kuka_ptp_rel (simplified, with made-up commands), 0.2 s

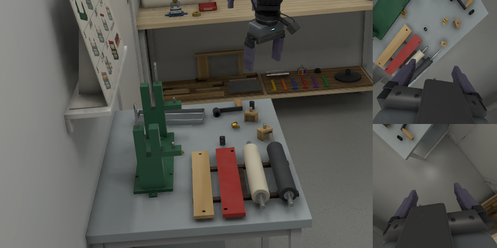R joints 15 73 -82 122 -22 -38 50, 178 -288 1054, 10 14 -99, 82 -58 0, 94. L joints -33 64 -24 121 -34 -39 37, 177 307 1056, 10 -14 -98, -82 -58 0, 94. Torso joints 786. Base. Camera 359 1860 1648, 3 -89 -45, -100 1 -9

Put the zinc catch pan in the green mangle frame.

R: PTP_REL {A1 0.04, A2 -0.16, A3 0.03, A4 -0.04, A5 -0.06, A6 -0.06, A7 0.06}
L: PTP_REL {A1 -0.03, A2 0.16, A3 0.10, A4 0.00, A5 -0.03, A6 0.10, A7 0.09}
SET_base({forward 7.0, left 12.5, turn_left 0.00})
